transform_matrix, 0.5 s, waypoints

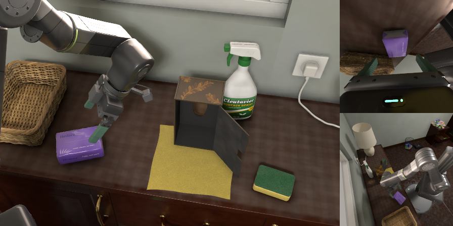R 259 -367 914, 21 53 -82, -93 37 0, 110. Camera -374 -187 1675, 54 -37 -76, -57 -82 0
matrix: -0.299 -0.931 0.210 0.259 -0.764 0.365 0.532 -0.367 -0.572 -0.002 -0.820 0.914; gripper: 0.110

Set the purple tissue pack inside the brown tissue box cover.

matrix: -0.299 -0.931 0.211 0.263 -0.764 0.366 0.532 -0.352 -0.572 -0.002 -0.820 0.889; gripper: 0.107
